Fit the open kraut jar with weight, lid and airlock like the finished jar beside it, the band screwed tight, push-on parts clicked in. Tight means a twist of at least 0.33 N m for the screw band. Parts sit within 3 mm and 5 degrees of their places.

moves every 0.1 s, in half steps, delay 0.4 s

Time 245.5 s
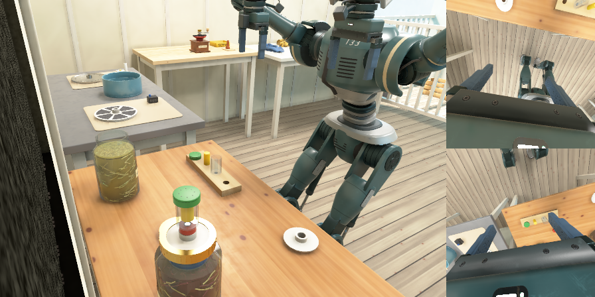C527 R521552525500600501546501411110e517513597 L579548456499600500453500589110e651500437

hold
R500494500 L500494500
R500480500e500482500 L500480500e500482500
R500464500e500464500 L500464500e500464500
R500452500e500454500 L500452500e500454500
R500452500e500454500 L500452500e500454502
R500458500e500456500 L500458500e500456500
R500474500e498466502 L500474500e500466498
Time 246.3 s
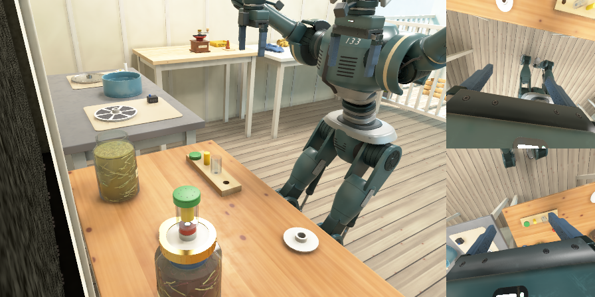C527 R521548525500600501546501411110e517509597 L579543456499600500453500589110e651497437

R500490500 L500490500
hold
hold
hold
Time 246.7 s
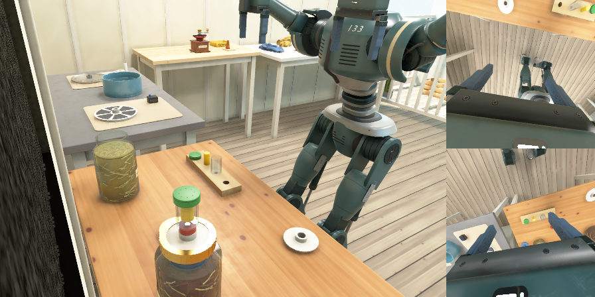C527 R521539525500600501546501411110e517500597 L579535456499600500454500589110e651488437

hold
B501500502
B507501511
B516503524
B526506539
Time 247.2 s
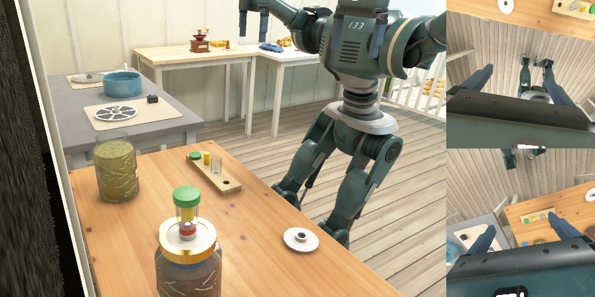C527 R521539525500600501546501411110e517500597 L579535456499600500453500589110e651487437

B535508552
B542510563
B545511570
B549512576
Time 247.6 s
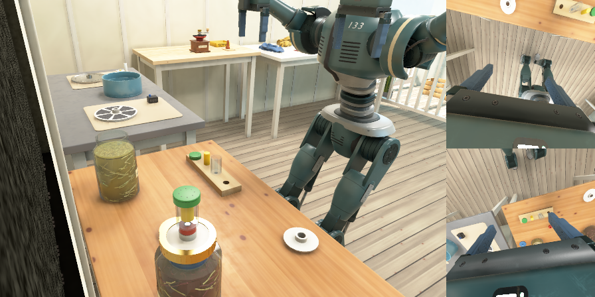C527 R519539518500600500550501413110e510500587 L580535452499600499450500586110e654487435

B549512576
B548511573
B545511569
B540510562
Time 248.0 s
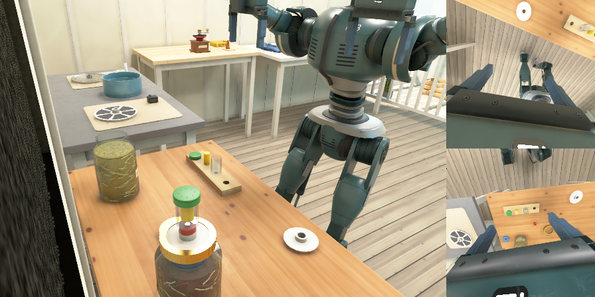C527 R514539486500600501565501424110e491500550 L586535433499600499434500575110e662487430

B533508551
B524505537
B515503523
B505501510
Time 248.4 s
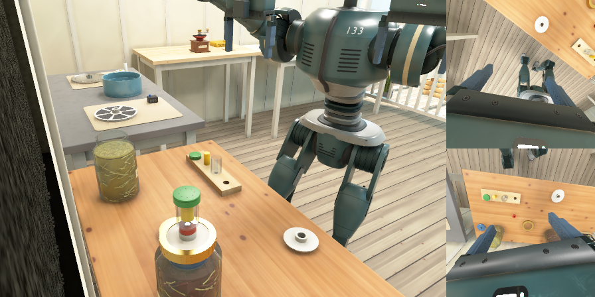C527 R515539447500600501581501441110e480500510 L598535412499600500419500558110e671488427

hold
hold
hold
hold
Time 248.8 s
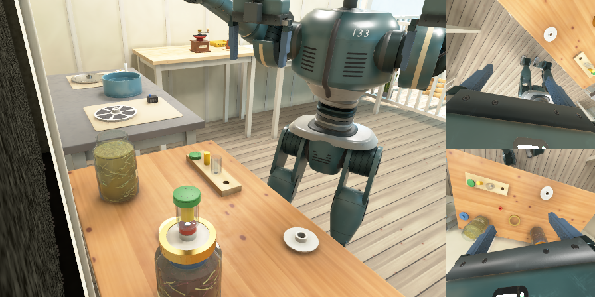C527 R518539434500600501585501448110e478500494 L603535405499600500414500552110e675488427

hold
hold
R497500505500502500460
R479500525500510500460
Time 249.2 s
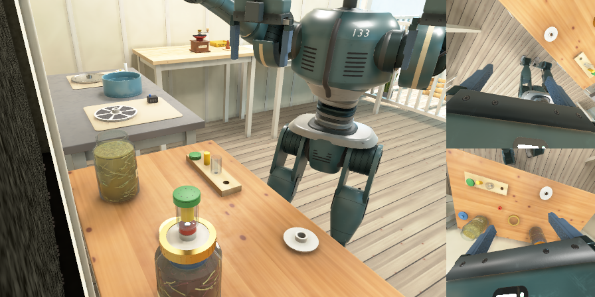C527 R518539435500600501585501448110e478500495 L603535406499600499414500552110e675487427

R456498551498520498460
R436502570498532498460
R426508579500542500460e458518596
R422518579502550500463e463524599
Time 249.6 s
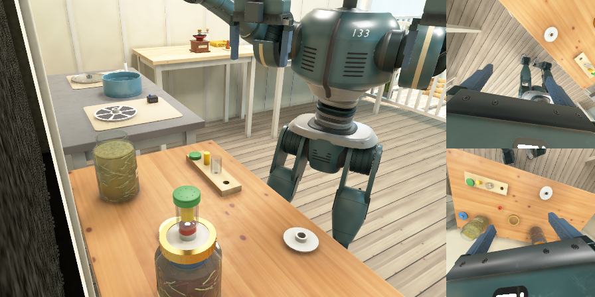C527 R518539436500600501585501447103e476500497 L603535406499600499414500552110e675487427

R421526576500554500500e467534598
R420538570500558500500e472544593
R418550564500562500500e477550589
R420558555502564500500e484552582
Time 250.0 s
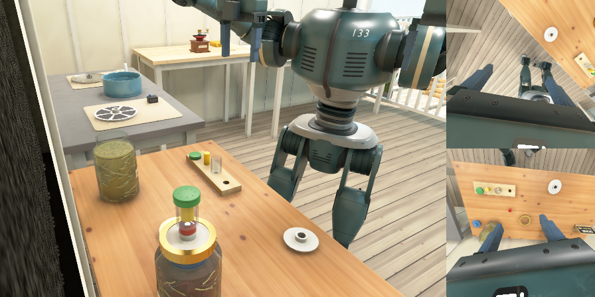C527 R504540451500600500568500427067e467504516 L603535406499600499414500552110e675488427

R421564551502568500500
R422570545502570500500
R423574540500572502500
R422576536500574502500
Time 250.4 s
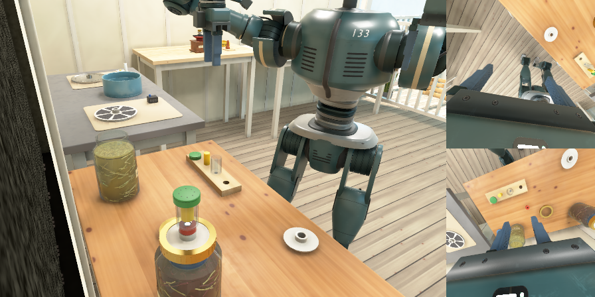C527 R488549465500600499532499405043e463515535 L603535406499600499414500552110e675487427

R423576532500574500500
R422578528500574500500
R422580526500576500500
R421580522500574500500
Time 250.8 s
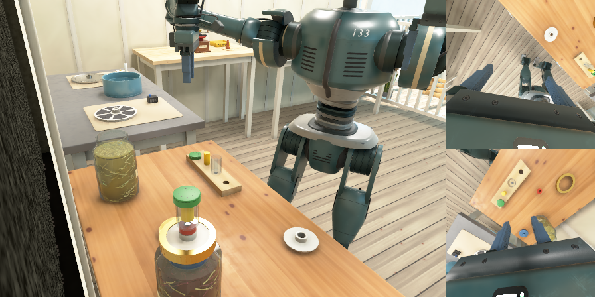C527 R472564475500600500480500402043e462526548 L603535406499600499414500552110e675488427

R422578518498572500500
R422580516500570502500
R421578514500568502500
R418578509498566500500e496498481
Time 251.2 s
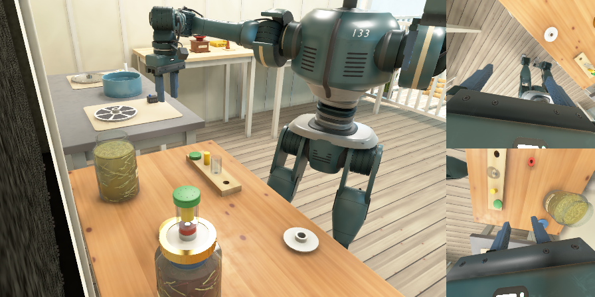C527 R456581481501600500432501427043e463533555 L603535406499600499414500552110e675487427

R417578507498564500500
R417574505498560500500
R418578502500556500500
R421580497498548500500
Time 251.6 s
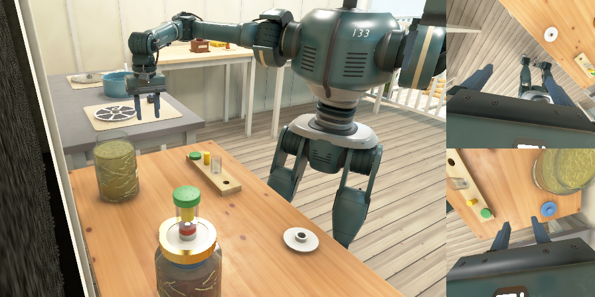C527 R439598485500600501405500470043e463535554 L603535406499600499414500552110e675487427

R425582497498544500500
R437576496498536500500
R454564494498526500500
R476540495498514502500
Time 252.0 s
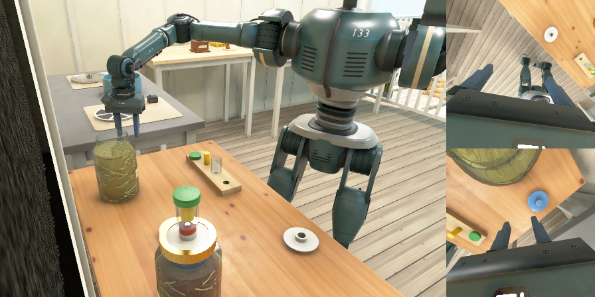C527 R422615486500600501401500513043e460536543 L603535406499600499414500552110e675487427

R493514495
hold
hold
hold
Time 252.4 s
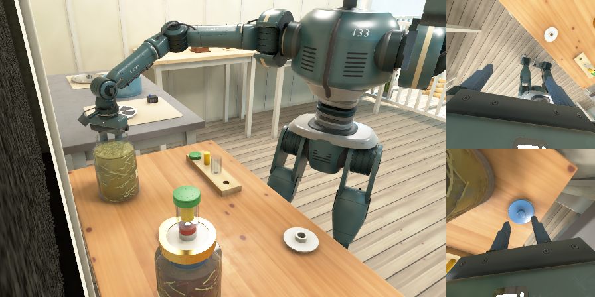C527 R410630486500600500407500536043e459542532 L603535406499600499414500552110e675487427

R500500500
R502506500
R506520501
R508532500
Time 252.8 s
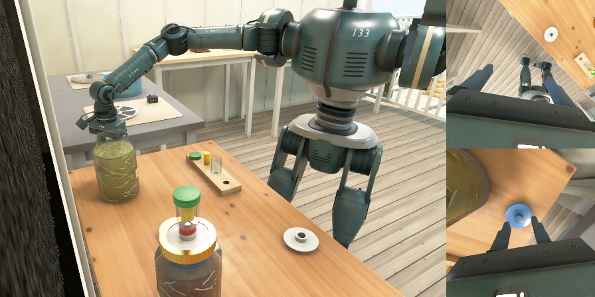C527 R409630486499600500407499537043e459542532 L603535406499600499414500552110e675487427

R506538499
R502532500
R500516500
hold
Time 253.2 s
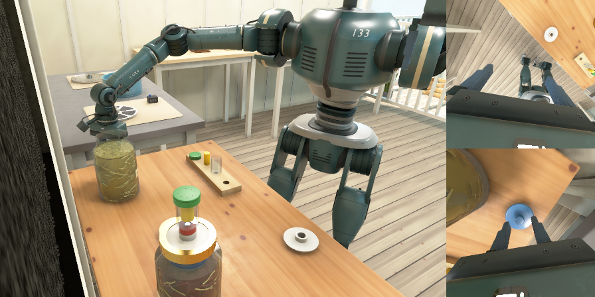C527 R410634486499600500407499537043e459543531 L603535406499600499414500552110e675487427

hold
R500500500500500498470
hold
hold
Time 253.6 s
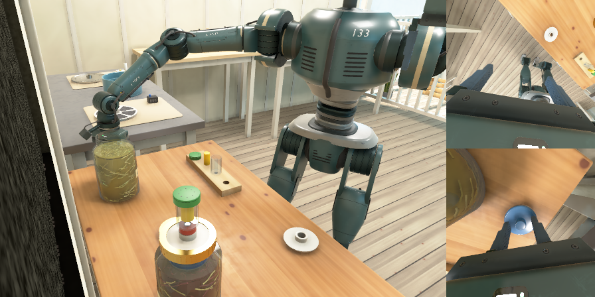C527 R411638486499600500407499537043e459545530 L603535406499600499414500552110e675487427

hold
hold
hold
hold
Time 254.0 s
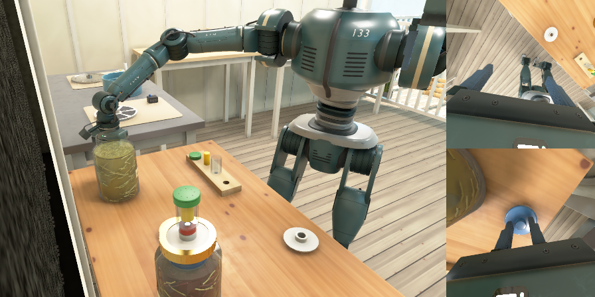C527 R411638486500600500407500537023e459545529 L603535406499600499414500552110e675487427

hold
R500490500500500500490
R498476500
R498450500e497472515
R498424502e498460525
R499400504
R499388506
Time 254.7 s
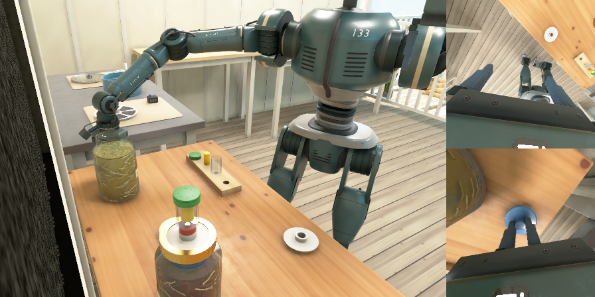C527 R411637486500600500407500536021e459544530 L603535406499600499414500552110e675487427

R498382502
R500384500502500500500
R503384495
R504386491
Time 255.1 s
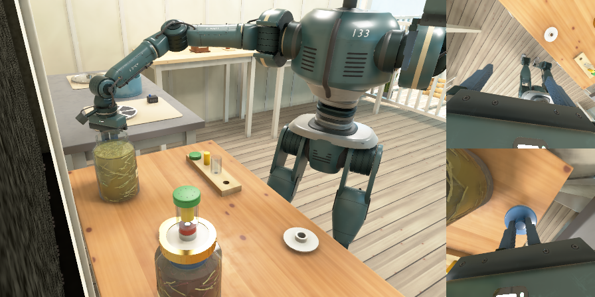C527 R410617487500600499407500537021e459536537 L603535406499600499414500552110e675487427

R511388475500500500500
R517400459e503462477
R528424432
R535454412
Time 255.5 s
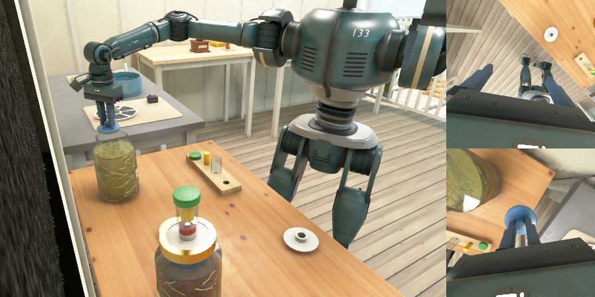C527 R411596486500600500407500537021e460530541 L603535406499600499414500552110e675487427

R541496400
R539526401
R533546419
R526546436
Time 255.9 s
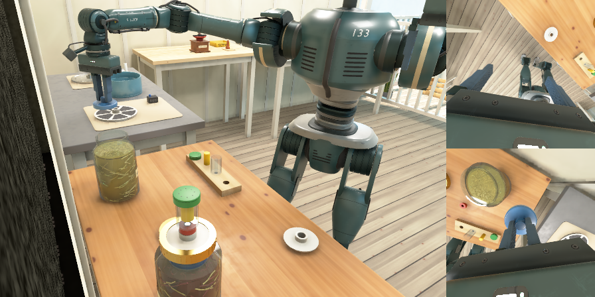C527 R415577475500600500407500537021e460523533 L603535406499600499414500552110e675487427

R515530466
R506510488
hold
R500498500
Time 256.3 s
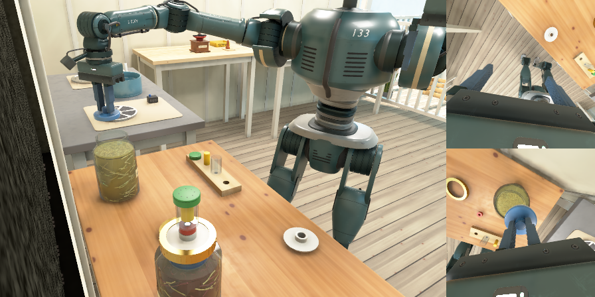C527 R422583457500600501407500537021e460524520 L603535406499600499414500552110e675487427

R500500500
R504506499496500501500
R506512499495500503500
R506514501495500503500
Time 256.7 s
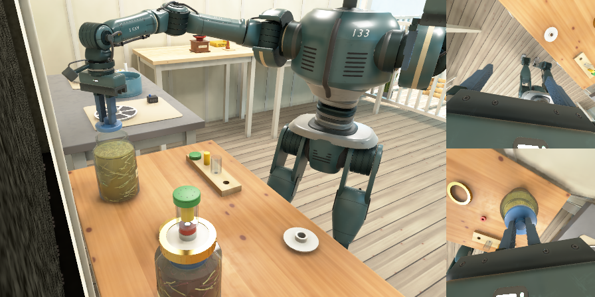C527 R423585454500600500407500537021e460525518 L603535406499600499414500552110e675487427

R504516501497500503500
R502526500
R500534500
R500538500
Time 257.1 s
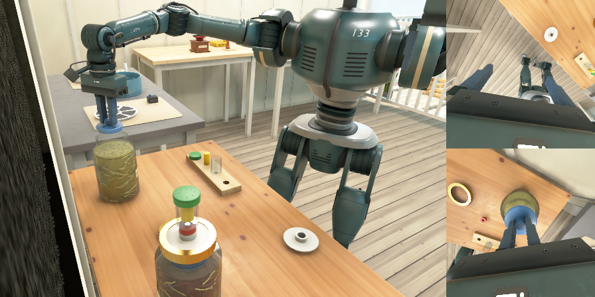C527 R424587453498600498407499537021e460526521 L603535406499600499414500552110e675487427

R500538500
R500538500
R500534500e501504494
R500520500e502498498
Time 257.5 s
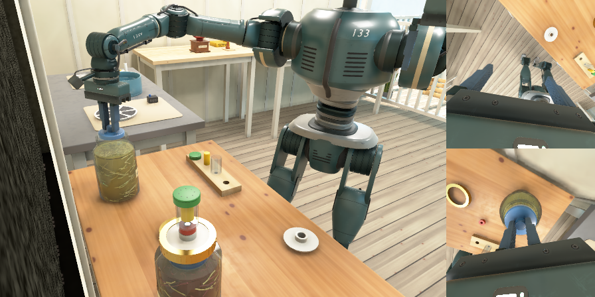C527 R424594454498600497407499537021e460528521 L603535406499600499414500552110e675487427

hold
R500500500
R500500500
R500500500500500500510
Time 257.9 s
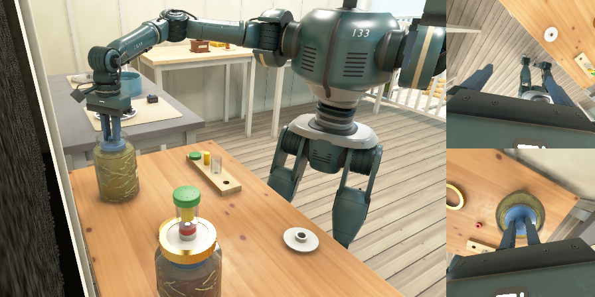C527 R424601454498600497407499537021e459529520 L603535406499600499414500552110e675488427

R500500500500500500508
hold
hold
R500498500
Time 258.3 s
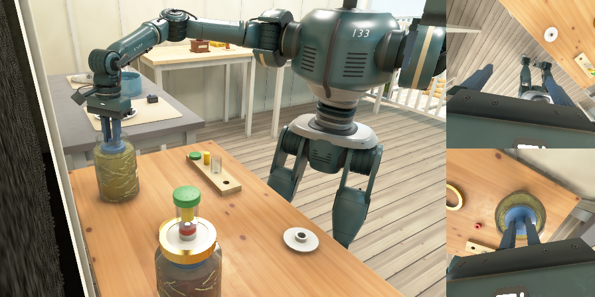C527 R424601454498600497407499537025e459529520 L603535406499600499414500552110e675488427

R502480500503500497500
R502460502507500496500
R502450502505500497500
R504452501503500497524
R526456490
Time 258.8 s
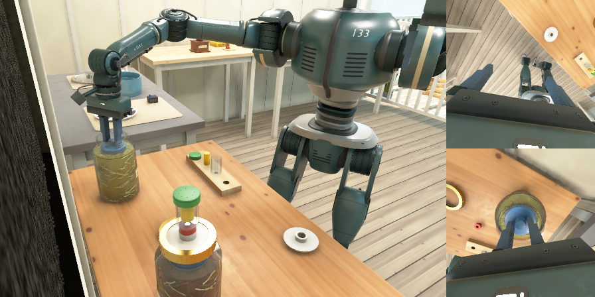C527 R424598454499600498407500537029e460529520 L603535406499600499414500552110e675488427

R555460479
R581470469
R596484464
R604496462500500500500
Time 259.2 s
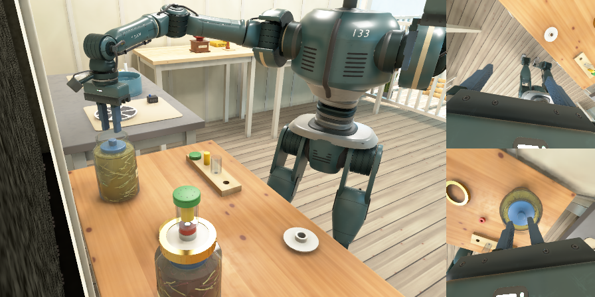C527 R427589453500600500407500537029e460525519 L603535406499600499414500552110e675488427

R606502459e507482478
R606510461
R606516461
R602522462
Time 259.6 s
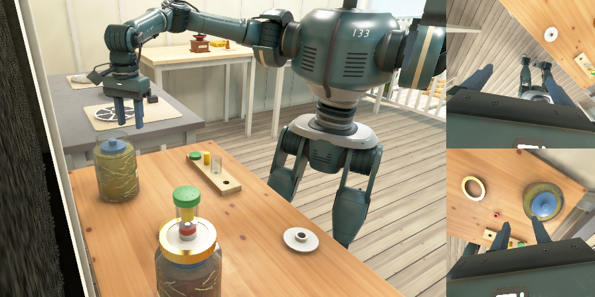C527 R445585446500600500407500537053e461522518 L603535406499600499414500552110e675488427

R602528462
R600532463
R602536462
R598540463e525502437
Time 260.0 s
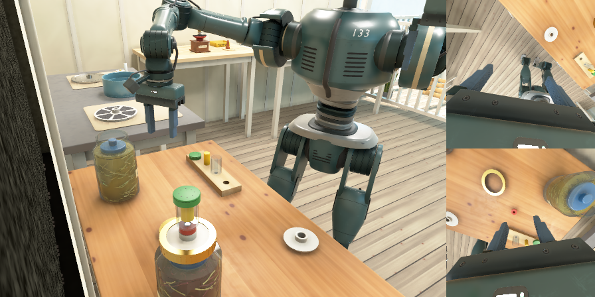C527 R467588437499600500407499537053e463520510 L603535406499600499414500552110e675487427

R598542463e530502434
R598544463500500498500
R596546464
R596548464
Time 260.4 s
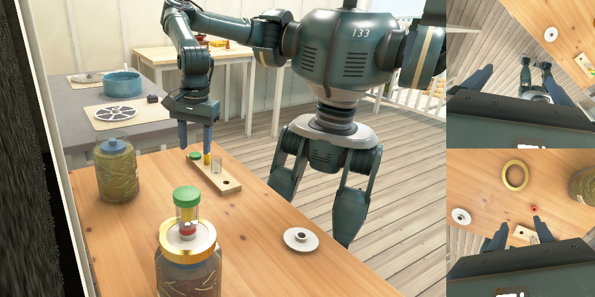C527 R488596429499600500407499537053e467521498 L603535406499600499414500552110e675487427

R594548464
R595548466
R597548466
R595550466
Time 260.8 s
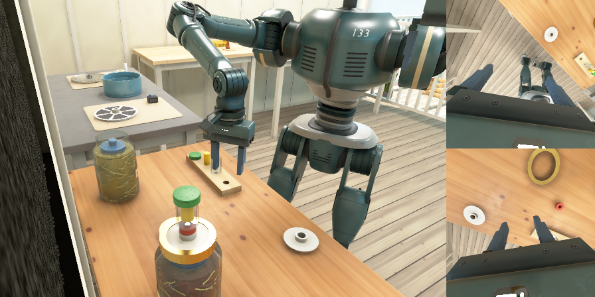C527 R508605421500600500407499537053e475524482 L603535406499600499414500552110e675487427

R595552466
R593556466e577538443
R585558468500500498500
R568558474
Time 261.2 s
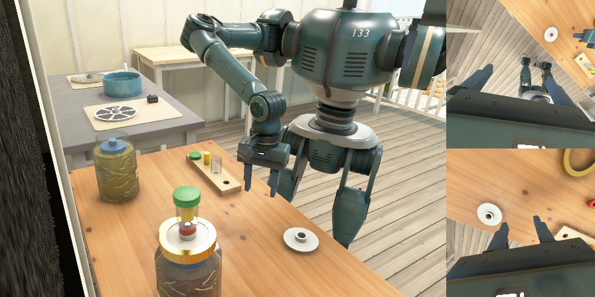C527 R528615414499600500407499537053e487531468 L603535406499600499414500552110e675487427

R551554480
R526534490
hold
R500500500
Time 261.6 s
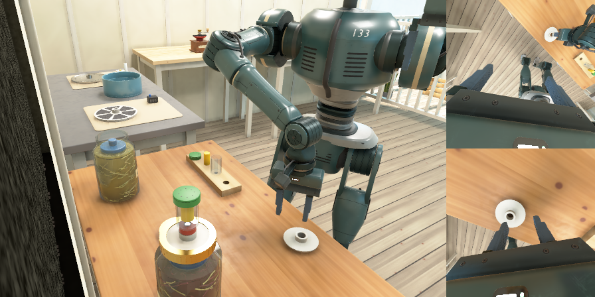C527 R546628407500600501407500537053e502540458 L603535406499600499414500552110e675487427

hold
R500502500
R500514500
R500528502
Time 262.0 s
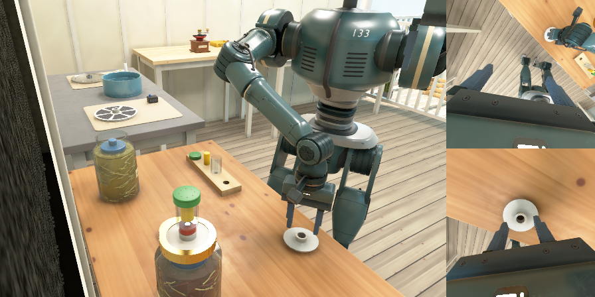C527 R549632406500600500407500537053e506544457 L603535406499600499414500552110e675487427

R500534502
R500532502
R500518500
R500506500
hold
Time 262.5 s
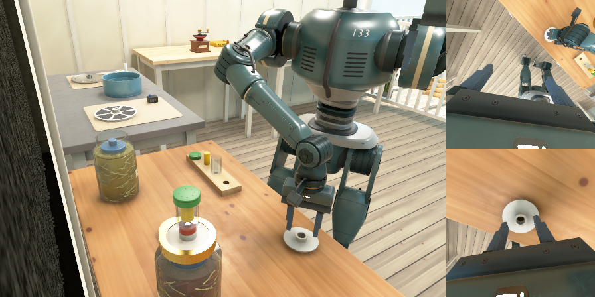C527 R549637406500600500407500537053e507547457 L603535406499600499414500552110e675487427

R500500500500500500468
hold
hold
hold
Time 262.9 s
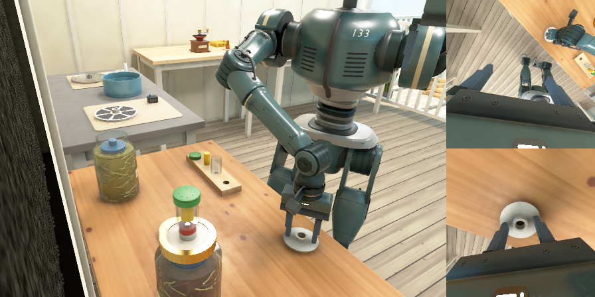C527 R549639406500600500407500536053e508548457 L603535406499600499414500552110e675487427

hold
hold
hold
hold
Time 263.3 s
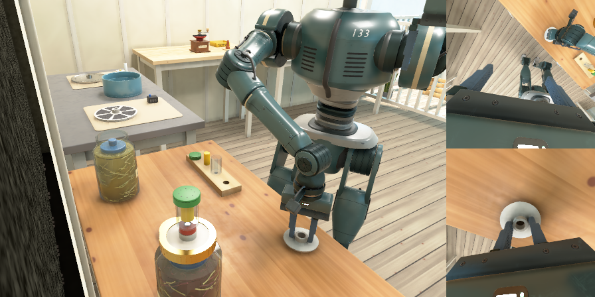C527 R549639406500600500407500536029e508548457 L603535406499600499414500552110e675487427

R500490500
R498478500
R483458506
R466444514
R445432519
R430428526
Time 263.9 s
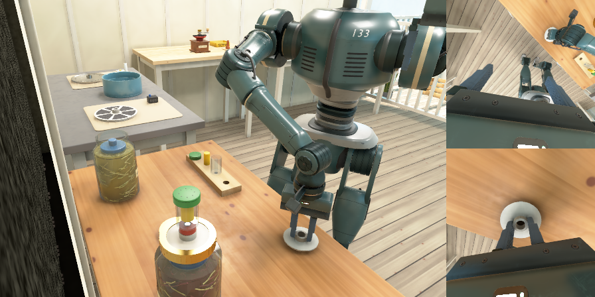C527 R549637406500600500407500536029e507547457 L603535406499600499414500552110e675487427

R420426529
R420430529
R416432529
R417434531500500502500e444454558
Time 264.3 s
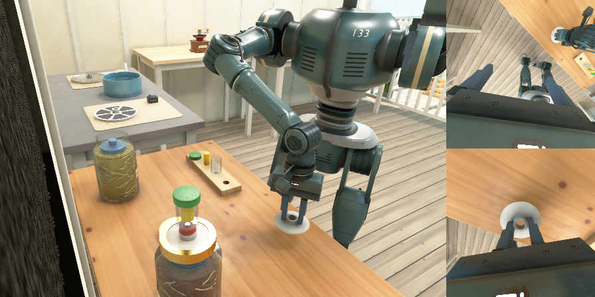C527 R539624410500600500407500537029e495537462 L603535406499600499414500552110e675488427

R417434531e450452561
R416436529
R413436530
R413438532
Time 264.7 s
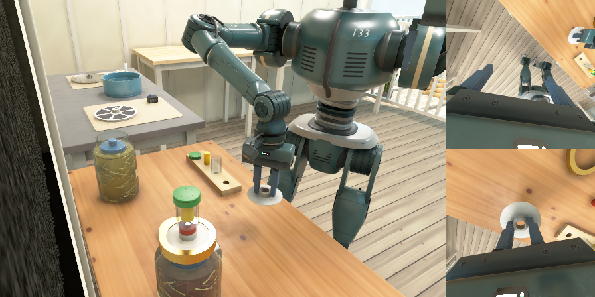C527 R522609417500600500407500537029e482527474 L603535406499600499414500552110e675487427

R411440533
R411442533
R411444533
R409448533
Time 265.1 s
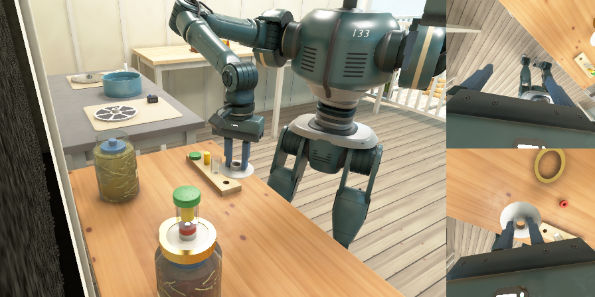C527 R504596423500600500407500537029e472520488 L603535406499600499414500552110e675488427

R405454534
R403458534500500502500e485490553
R401464535
R398474538
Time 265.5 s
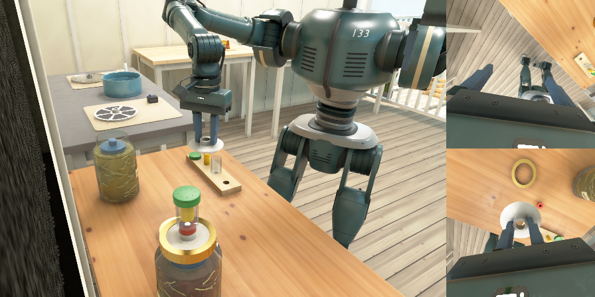C527 R485584431500600500407500537029e466517502 L603535406499600499414500552110e675488427

R396488538
R396500538
R398512538
R399524535
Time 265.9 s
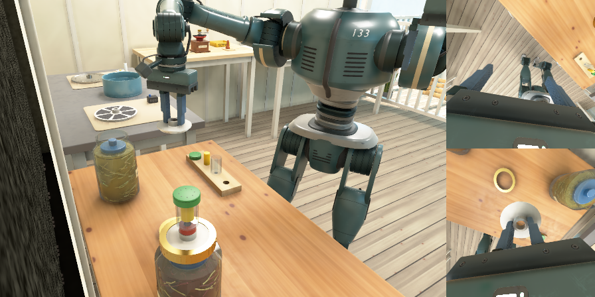C527 R465576438500600500407500537029e463517513 L603535406499600499414500552110e675487427

R401534535e494516512
R405542534
R416540529
R436534523
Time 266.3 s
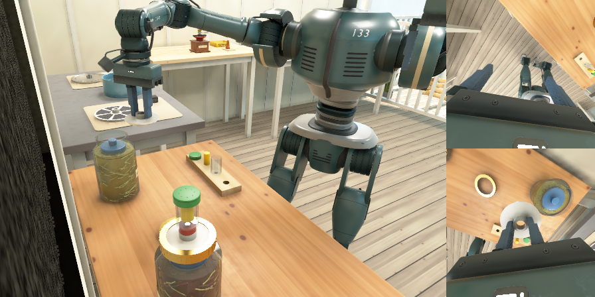C527 R443578446500600500407500536029e461521519 L603535406499600499414500552110e675487427

R462520513
hold
hold
hold
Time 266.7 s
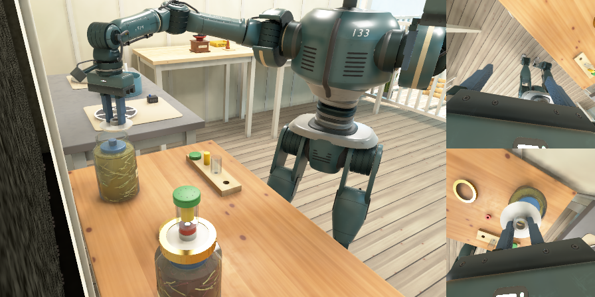C527 R426586453501600500407500537029e460525519 L603535406499600499414500552110e675487427

hold
R500514500
R500526500
R500530500
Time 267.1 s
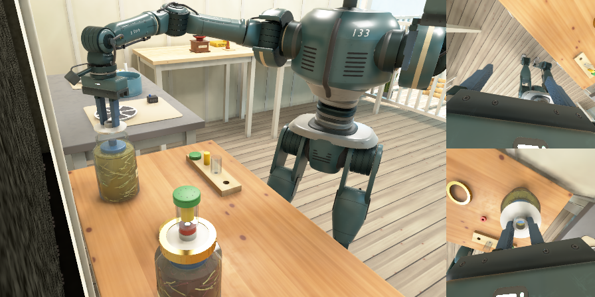C527 R424587454500600500407500537029e460525519 L603535406499600499414500552110e675487427

R500526500
hold
R500506500
hold
hold
